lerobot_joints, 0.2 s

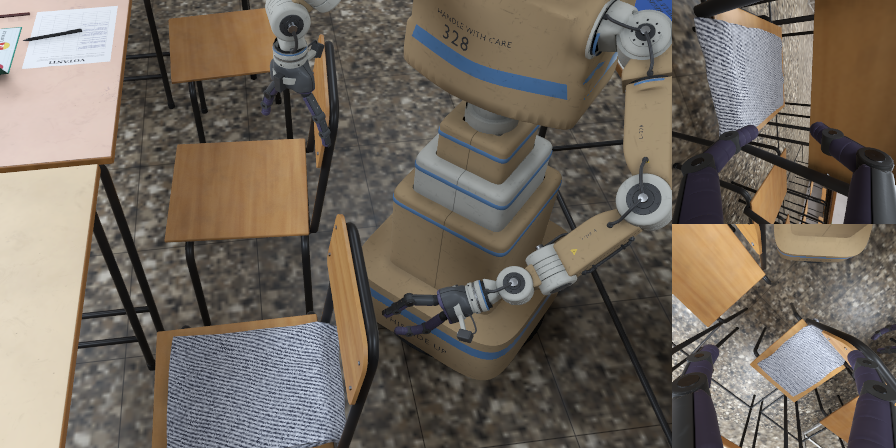R joints 131 4 -124 63 -82 45 51, 483 -183 912, 0 0 -100, 0 100 0, 126, tips 0 -74 146, 0 74 147. L joints 58 33 -96 67 11 9 -113, 575 127 638, 63 -69 -37, 26 -26 93, 52, tips 0 34 146, 0 -34 146. Torso joints 328. Camera 1250 523 1800, -52 -41 -75, -61 79 -1
{"right_j1.pos": 131.3, "right_j2.pos": 4.3, "right_j3.pos": -123.8, "right_j4.pos": 63.1, "right_j5.pos": -81.5, "right_j6.pos": 45.0, "right_j7.pos": 51.1, "right_grip.pos": 100, "right_thumb_x.pos": 0.0, "right_thumb_y.pos": -74.4, "right_thumb_z.pos": 146.1, "right_index_x.pos": 0.0, "right_index_y.pos": 73.6, "right_index_z.pos": 146.7, "left_j1.pos": 57.5, "left_j2.pos": 33.0, "left_j3.pos": -95.8, "left_j4.pos": 67.5, "left_j5.pos": 11.5, "left_j6.pos": 8.7, "left_j7.pos": -113.2, "left_grip.pos": 41, "left_thumb_x.pos": 0.0, "left_thumb_y.pos": 34.3, "left_thumb_z.pos": 145.8, "left_index_x.pos": 0.0, "left_index_y.pos": -33.9, "left_index_z.pos": 146.2, "t1.pos": 328.4}

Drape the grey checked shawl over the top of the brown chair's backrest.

{"right_j1.pos": 132.4, "right_j2.pos": 5.2, "right_j3.pos": -121.9, "right_j4.pos": 64.2, "right_j5.pos": -83.0, "right_j6.pos": 43.9, "right_j7.pos": 51.3, "right_grip.pos": 100, "right_thumb_x.pos": 0.0, "right_thumb_y.pos": -74.4, "right_thumb_z.pos": 146.1, "right_index_x.pos": 0.0, "right_index_y.pos": 73.6, "right_index_z.pos": 146.8, "left_j1.pos": 58.2, "left_j2.pos": 34.0, "left_j3.pos": -95.1, "left_j4.pos": 69.6, "left_j5.pos": 11.0, "left_j6.pos": 7.7, "left_j7.pos": -113.9, "left_grip.pos": 41, "left_thumb_x.pos": 0.0, "left_thumb_y.pos": 34.6, "left_thumb_z.pos": 145.8, "left_index_x.pos": 0.0, "left_index_y.pos": -34.3, "left_index_z.pos": 146.2, "t1.pos": 301.9}
